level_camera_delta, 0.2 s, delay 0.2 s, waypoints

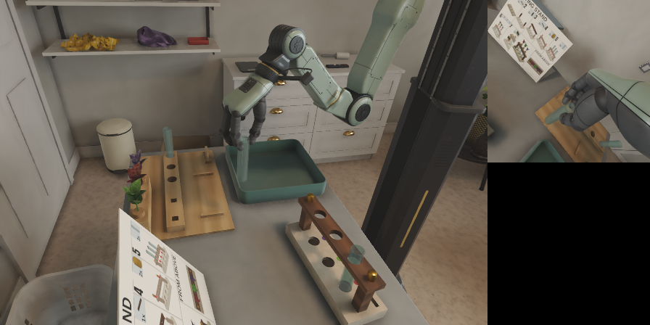R 15 400 693, -1 100 1, -84 0 -54, 20, tips 19 35 148, 30 74 150, 7 74 149, -13 51 67. Base. Camera 671, 2 56 83, 100 -3 0

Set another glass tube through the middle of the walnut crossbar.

R580490440500494499486t503527490i498485495m500486494r500500500 B500500500
